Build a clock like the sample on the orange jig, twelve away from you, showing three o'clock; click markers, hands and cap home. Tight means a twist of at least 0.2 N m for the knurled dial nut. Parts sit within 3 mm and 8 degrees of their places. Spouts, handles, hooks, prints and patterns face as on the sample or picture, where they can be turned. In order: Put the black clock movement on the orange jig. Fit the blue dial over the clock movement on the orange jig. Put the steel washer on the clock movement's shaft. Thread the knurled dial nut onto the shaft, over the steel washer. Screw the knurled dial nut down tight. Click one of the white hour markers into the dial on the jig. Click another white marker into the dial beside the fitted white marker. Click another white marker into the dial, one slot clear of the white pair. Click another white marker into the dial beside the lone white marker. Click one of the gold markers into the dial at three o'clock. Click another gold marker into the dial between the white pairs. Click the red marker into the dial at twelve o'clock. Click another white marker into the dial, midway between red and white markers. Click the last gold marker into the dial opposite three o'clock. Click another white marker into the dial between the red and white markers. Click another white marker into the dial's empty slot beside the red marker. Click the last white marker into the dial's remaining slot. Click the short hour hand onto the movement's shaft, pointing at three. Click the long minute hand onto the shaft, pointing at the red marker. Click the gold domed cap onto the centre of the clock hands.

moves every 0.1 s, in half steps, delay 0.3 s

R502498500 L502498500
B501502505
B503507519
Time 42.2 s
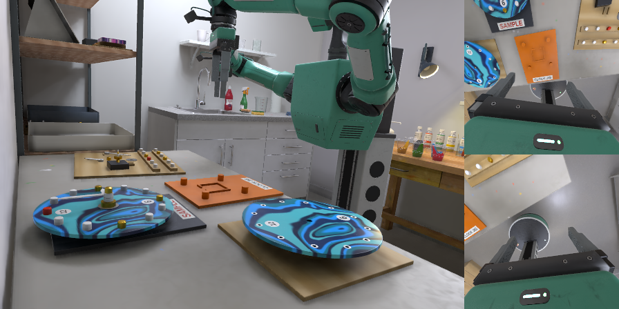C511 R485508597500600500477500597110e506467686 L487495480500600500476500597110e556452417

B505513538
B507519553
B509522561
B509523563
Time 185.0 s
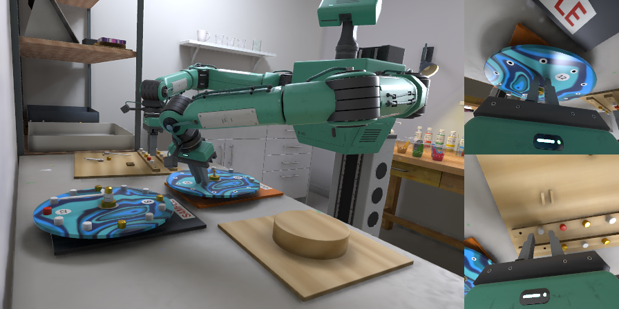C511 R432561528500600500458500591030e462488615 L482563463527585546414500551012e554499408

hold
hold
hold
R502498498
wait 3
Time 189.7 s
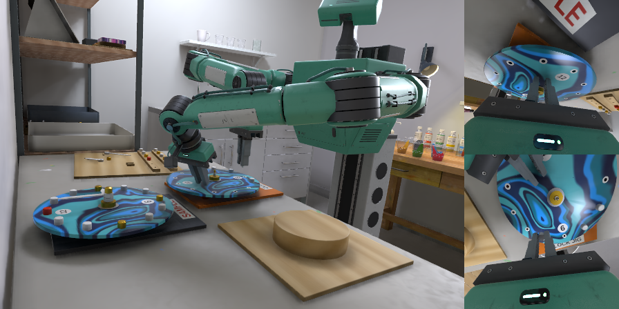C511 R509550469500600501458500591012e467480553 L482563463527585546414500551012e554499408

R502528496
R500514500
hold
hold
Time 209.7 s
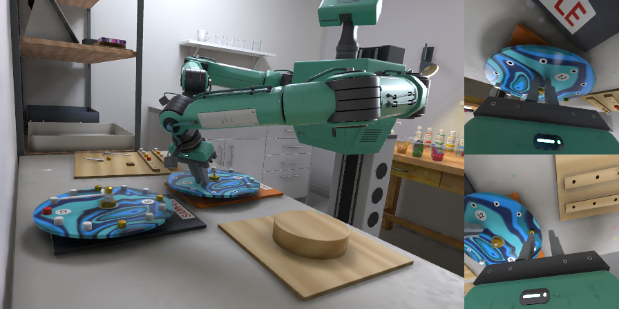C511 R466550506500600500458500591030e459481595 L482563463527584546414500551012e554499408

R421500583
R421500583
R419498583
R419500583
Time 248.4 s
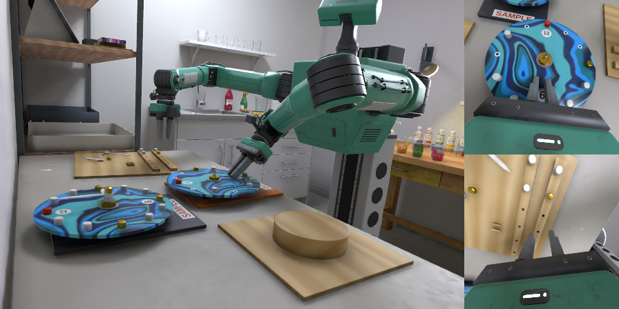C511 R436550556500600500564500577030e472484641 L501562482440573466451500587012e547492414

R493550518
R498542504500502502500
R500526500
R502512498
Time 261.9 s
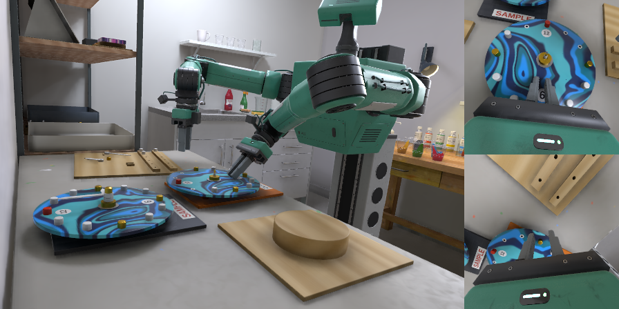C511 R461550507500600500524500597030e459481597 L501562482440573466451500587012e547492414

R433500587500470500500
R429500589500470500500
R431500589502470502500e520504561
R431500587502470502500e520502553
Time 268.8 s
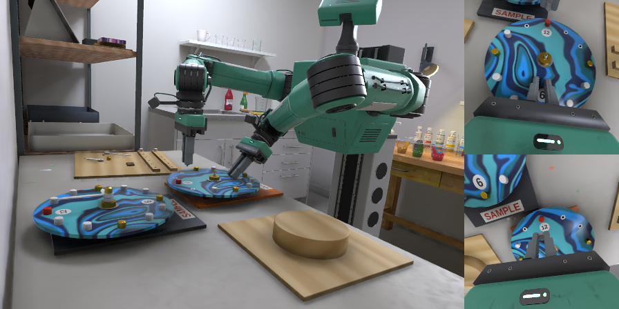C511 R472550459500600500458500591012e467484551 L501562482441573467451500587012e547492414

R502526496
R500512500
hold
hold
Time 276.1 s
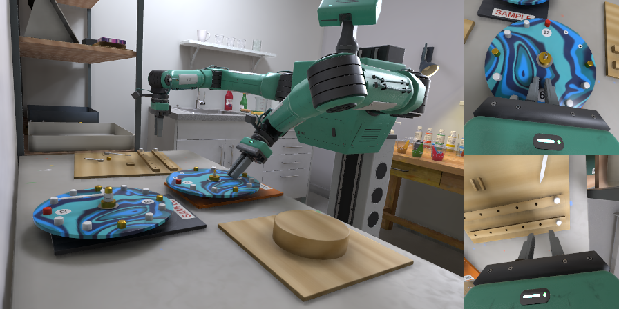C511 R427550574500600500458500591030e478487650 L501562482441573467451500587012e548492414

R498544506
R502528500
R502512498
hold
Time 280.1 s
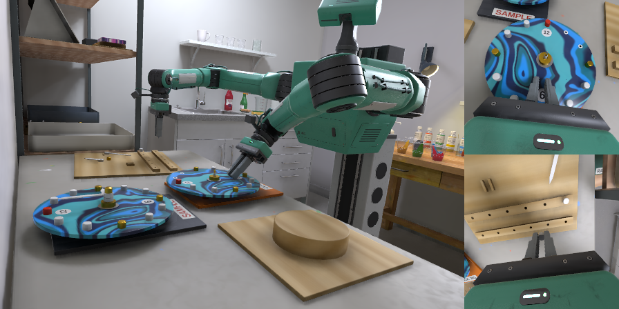C511 R430549563500600500458500591012e475485646 L501562482441573467451500587012e548492414

R538498392e465486415
R538498394
R538498392
R536498393
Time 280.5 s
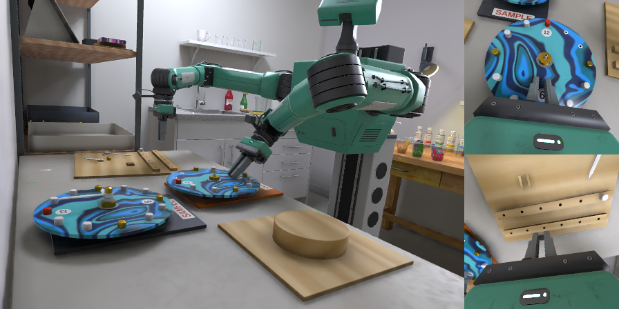C511 R438549541500600500458500591012e467484631 L501562482441574467451500587012e548492414

R538500394
R538500394500500500500e484496397
R538498394e490494396
R538498392e496494392
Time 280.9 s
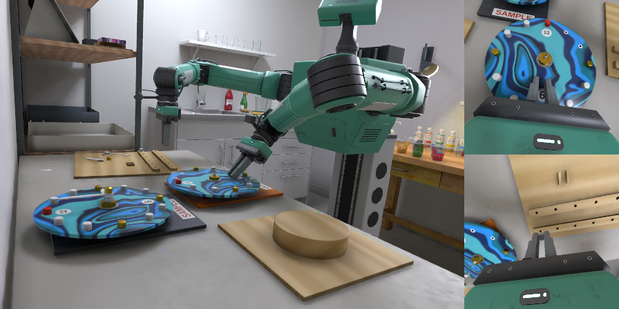C511 R445550518500600500458500591012e461483612 L501562482441573467451500587012e548492414

R536498395e500504398
R536498395e506502396
R534504403e510508402
R531516413e513516411
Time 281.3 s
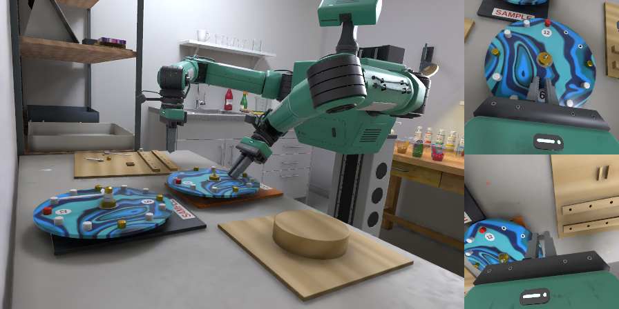C511 R453550496500600500458500591012e459482591 L501562482441573467451500587012e548492414

R522530437e511520434
R515542463e507528462
R506540488e501526484
R502526498
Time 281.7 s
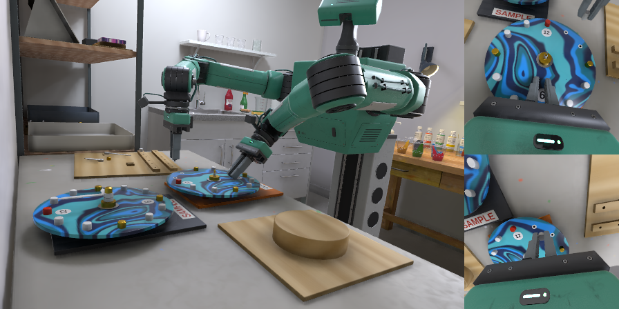C511 R460552476500600500458500591012e461483571 L501562482441574467451500587012e547492414

R500514502
hold
hold
hold
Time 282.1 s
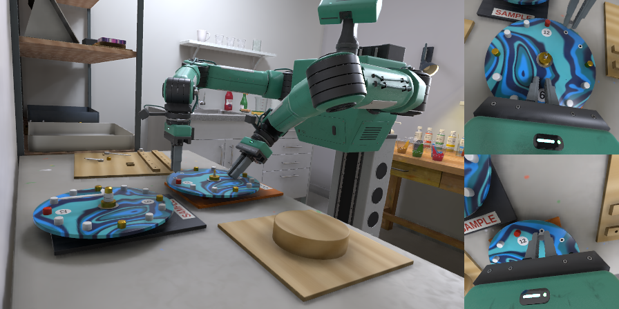C511 R461559474500600500458500591012e462487565 L501562482441573467451500587012e547492414

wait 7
R500504502
R500510502
R500516500
R500514500
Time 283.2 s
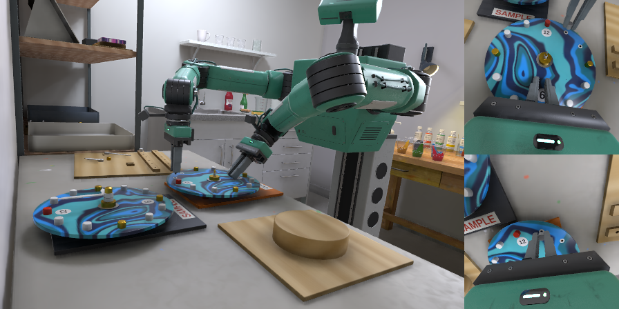C511 R461559474500600500458500591012e462487565 L501562482441573467451500587012e547492414

R502512500
R502510500
R500508500
R500504500
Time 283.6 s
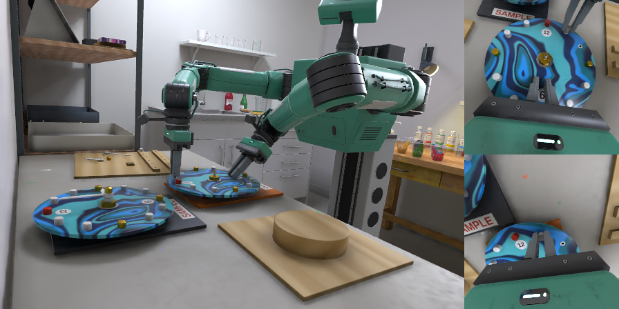C511 R461562474500600500458500591012e462489565 L501562482441573467451500587012e547492414

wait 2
R502510502
R502516502
R500522502
R500526502
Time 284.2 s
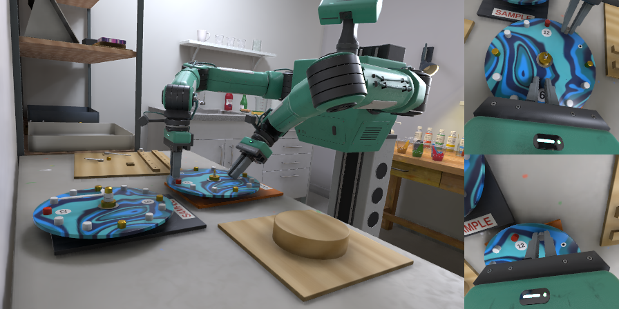C511 R461563474500600500458500591012e462489565 L501562482441573467451500587012e547492414

hold
hold
R500518502
R500508502
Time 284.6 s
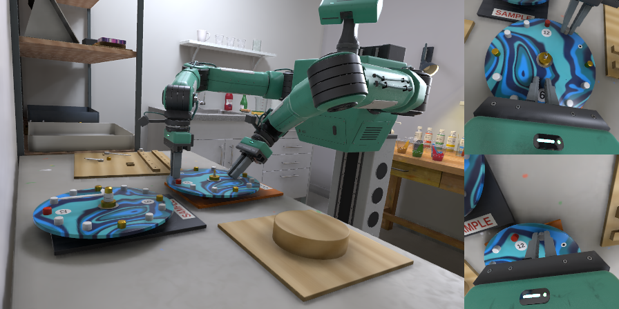C511 R461563474500600499458500591012e462490565 L501562482441573467451500587012e547492414

R500500502
R500494502
R500492502
hold
hold
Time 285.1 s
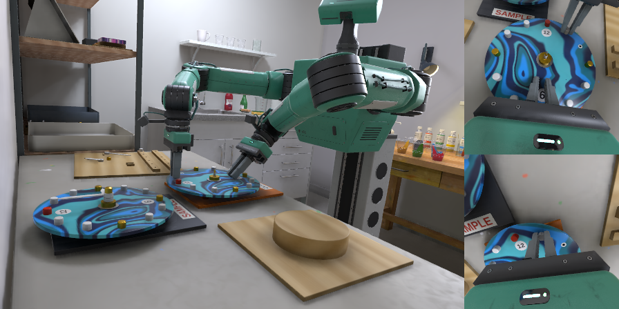C511 R461563474500600500458500591012e462490565 L501562482441573467451500587012e547492414

hold
R500496500
R500498500500500500513
hold
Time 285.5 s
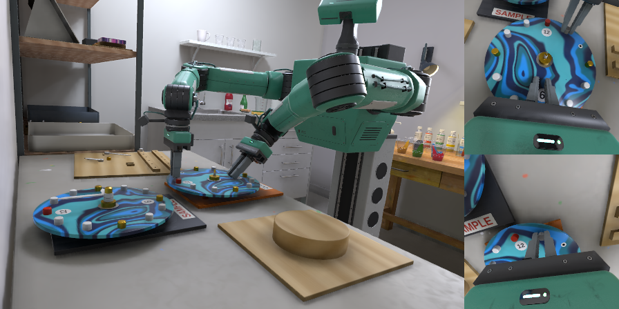C511 R461563474500600500458500591012e462490565 L501562482441573467451500587012e547492414

R500498502
hold
R502500500
R502488500
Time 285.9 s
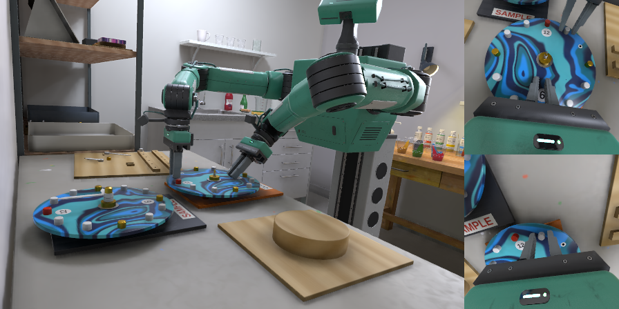C511 R461562474500600500458500591025e462489565 L501562482441573467451500587012e547492414

R502474502500500500505
R496450510500502500500
R489438522
R476446551500506500500
R465468577500508500500
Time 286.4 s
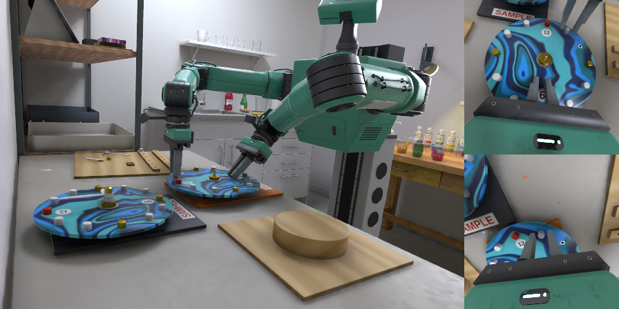C511 R461560474500600500458500591028e462488566 L501562482441573467451500587012e547492414

R454486594500510500500
R452496600502510500500e494492592
R452500600502512500500
R454498598500512500500
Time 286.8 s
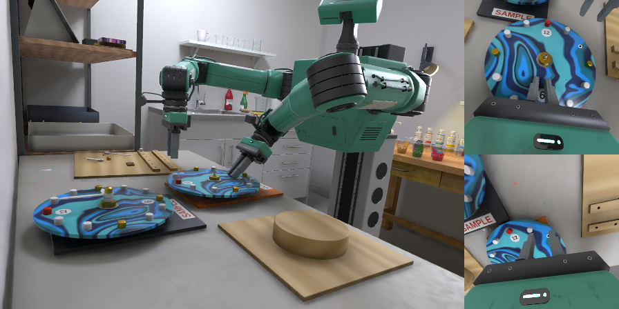C511 R456550483500600499462500592030e460483576 L501562482441573467451500587012e547492414

R454500600500512500500
R452500602500510500500
R452500600502510500500
R454500598502510500500e515500573
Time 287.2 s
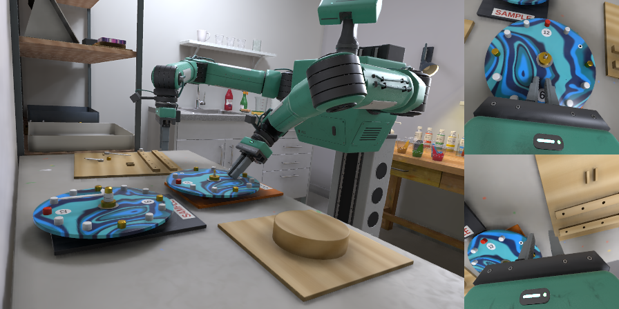C511 R446549504500600500469500595030e459482596 L501562482441573467451500587012e548492414

R454498598502512500500e519496573
R452498598500512500500
R452500598500510500500
R452500598500510500500
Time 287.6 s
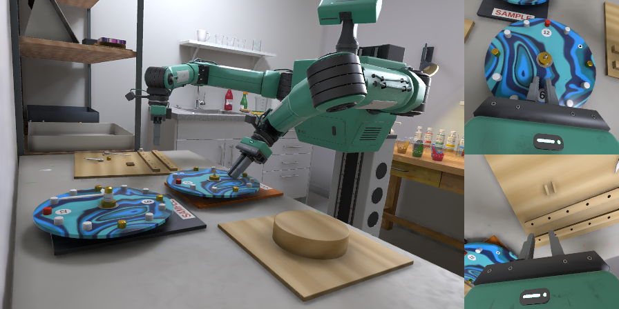C511 R435550525500600500477500597030e462483614 L501562482441573467451500587012e548492414

R452498598500510500500
R452498598500512500500
R454498598502512500500e524502547
R456500596502510502500e519500537
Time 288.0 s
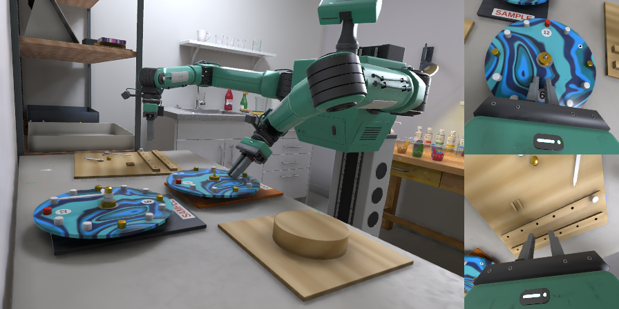C511 R425550546500600499484501599030e466484629 L501562482441573467451500587012e548492414

R461514582500508502500
R468530565500508500500
R479544539
R491550518
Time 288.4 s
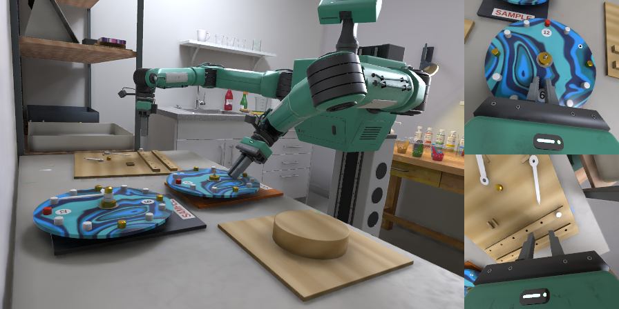C511 R415550567500600500492500600030e472485640 L501562482441573467451500587012e548491414

R498542504
R502526500
R502510498
hold
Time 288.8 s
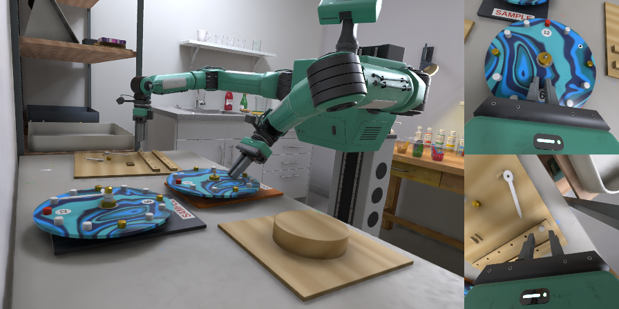C511 R410558577500600500496500600030e473488643 L501562482441573467451500587012e548492414

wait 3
R502498498
hold
hold
R502498498
hold
hold
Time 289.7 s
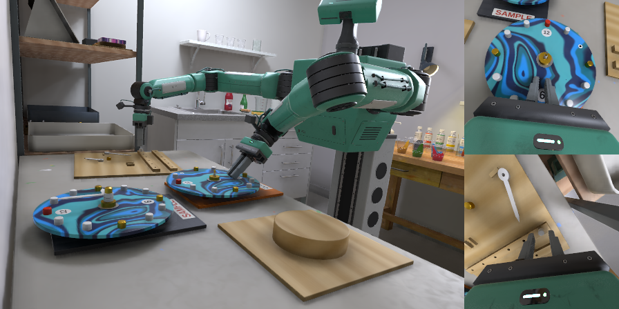C511 R410562577500600500496500600030e473490643 L501562482441573467451500587012e548492414

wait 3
R502510498
R504522498
R504524500
R502520500
hold
hold
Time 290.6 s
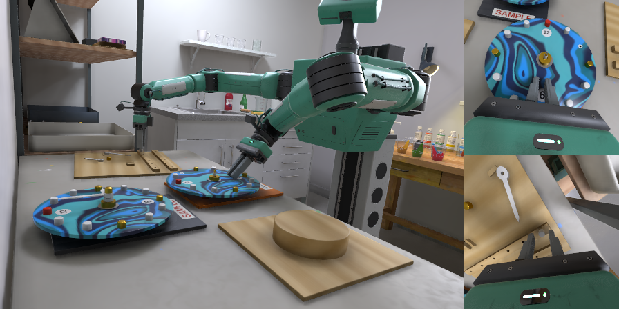C511 R410565577500600500496500600030e473490643 L501562482441573467451500587012e548492414

R502498498
R502498498500502502470
hold
R500498500500500500500
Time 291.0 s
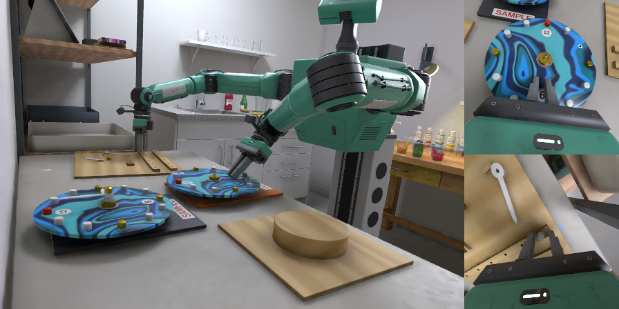C511 R410567577500600500496500600030e473491643 L501562482441573467451500587012e548492414

hold
R502492500
R502480498
R502456498
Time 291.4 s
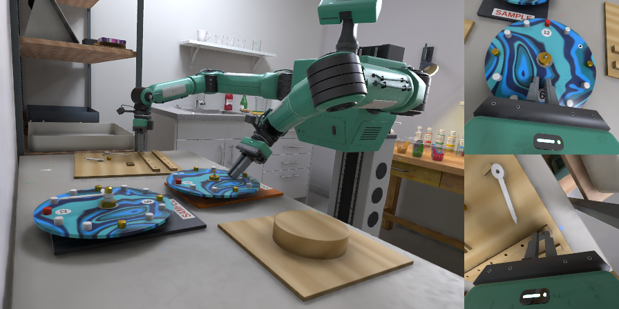C511 R410567577500600500496500600013e473491643 L501562482441573467451500587012e548492414

R504432496e502476502
R513422479e498468494
R528434455e491476484
R543456430
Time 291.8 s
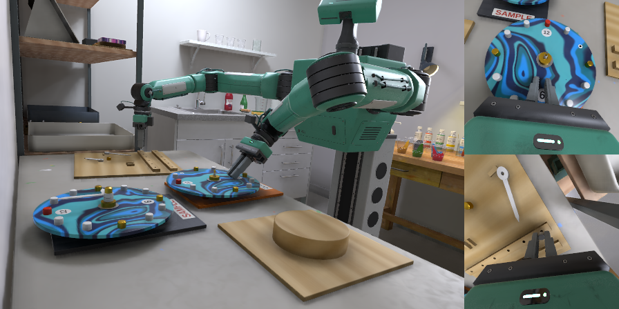C511 R410561576500600500496500600013e473490643 L501562482441573467451500587012e548492414

R553478414
R558494406
R560500402
R560500402e474492445
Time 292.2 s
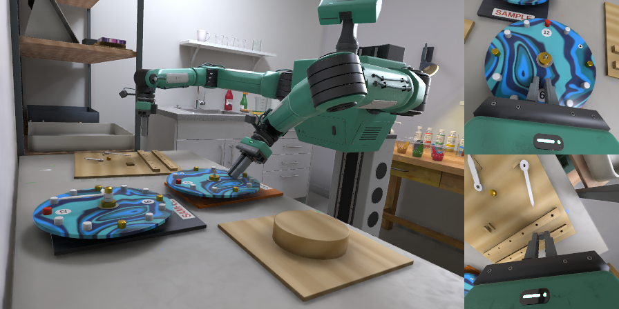C511 R416550566500600500496500600013e472485641 L501562482441573467451500587012e548492414

R560498402e474488439
R560498402500500500500
R560500402
R560500404
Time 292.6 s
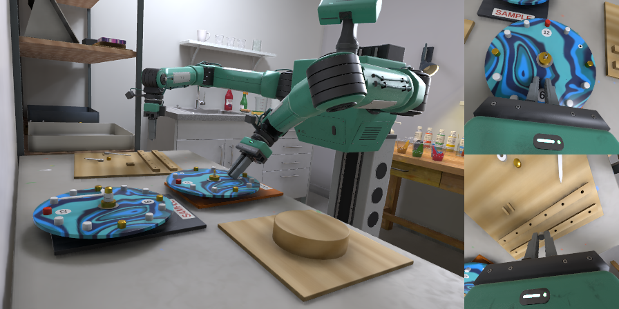C511 R428550546500600500496500600013e468484632 L501562482441573467451500587012e548492414

R558498404
R558498404e481494413
R560498402e485492409
R560498404e489494408
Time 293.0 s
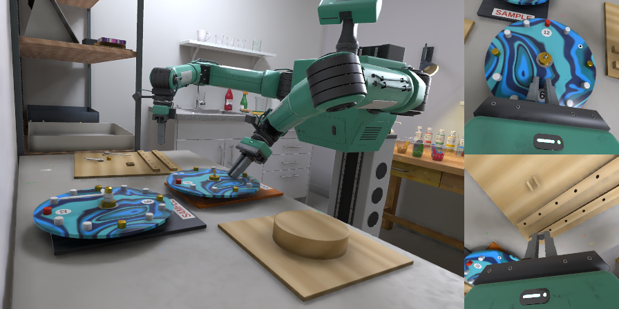C511 R441550526500600500496500600013e463483618 L501562482441573467451500587012e547492414

R558498404e492500406
R556502406e496502406
R553510414e501504410
R541522432e501512430
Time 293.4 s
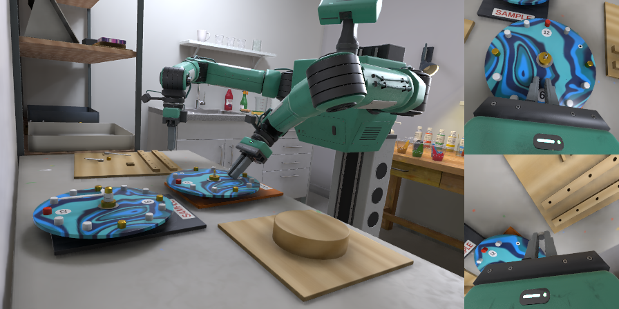C511 R453550505500600500496500600013e459481600 L501562482441573467451500587012e547492414

R528538457
R513544479500500500500
R506536494
R502518498
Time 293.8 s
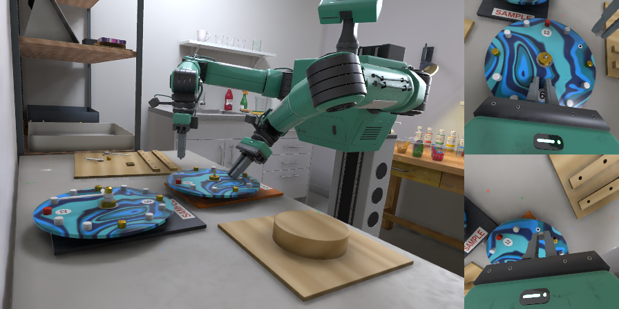C511 R463553489500600500496500600013e459482582 L501562482441573467451500587012e547491414

hold
hold
hold
hold
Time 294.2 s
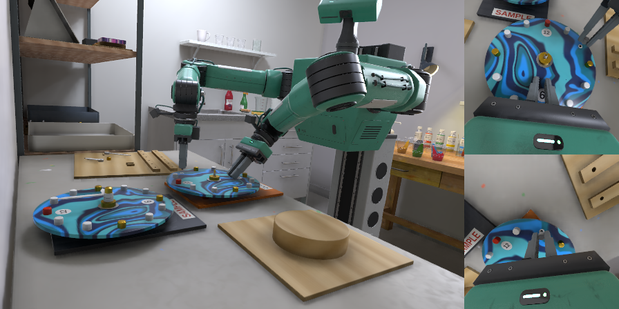C511 R464559487500600500496500600013e459486579 L501562482441573467451500587012e547491414

hold
R500500502
hold
R500500502
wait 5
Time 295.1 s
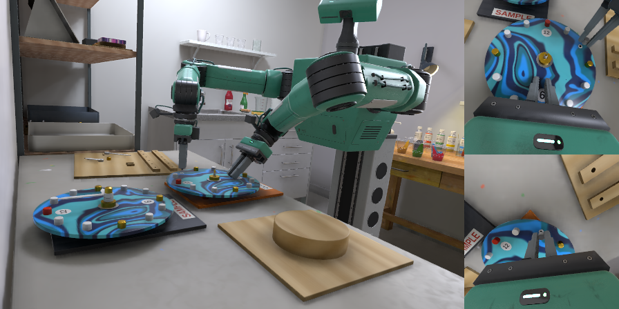C511 R464559488500600500496500600013e459486579 L501562482441573467451500587012e547491414

R500504498
R500510498
R502514500
R502514500
R500512500
R500512500
hold
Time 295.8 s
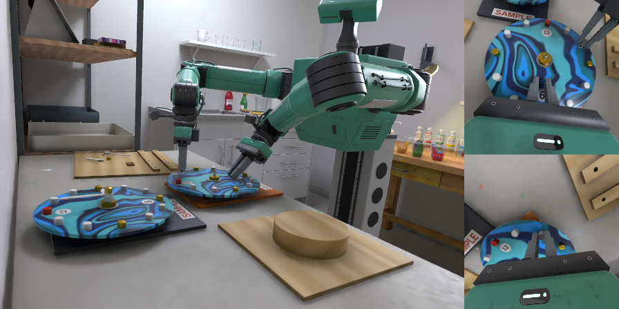C511 R464561488500600500496500600013e459487579 L501562482441573467451500587012e547491414

hold
R500512500
R500518500
R500522500
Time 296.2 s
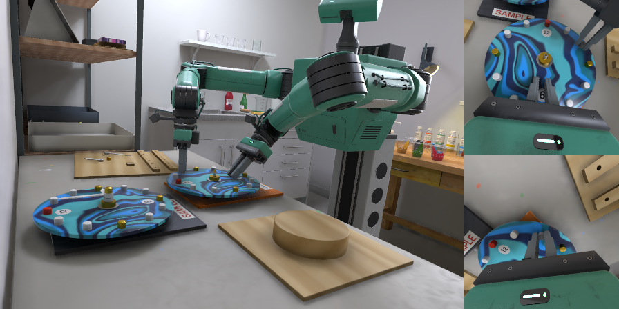C511 R464563487500600500496500600013e459488578 L501562482441573467451500587012e547491414

R500526500
hold
hold
R500518500
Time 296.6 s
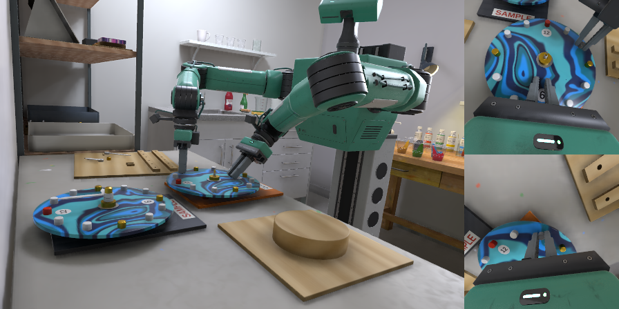C511 R464563487500600500496500600013e459488578 L501562482441573467451500587012e547491414

R500510500
R500500500
R500494500
R500492500
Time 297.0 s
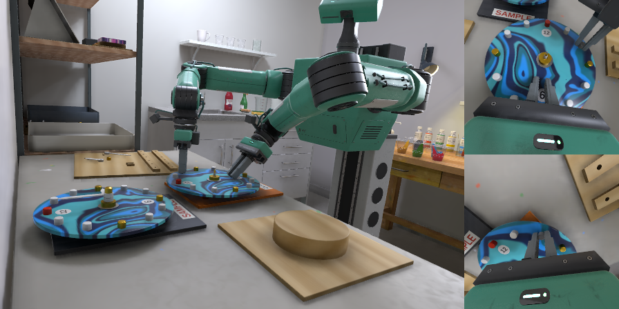C511 R464563487500600500496500600013e459488578 L501562482441573467451500587012e547491414

hold
hold
hold
R500498500
R500500500500500500512
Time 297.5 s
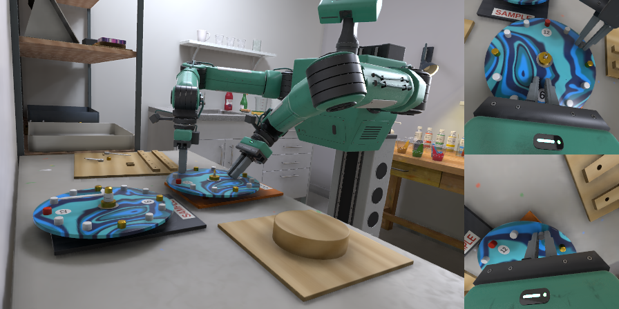C511 R464563487500600500496500600013e459488578 L501562482441573467451500587012e547491414

hold
hold
hold
R502498500 L504510498
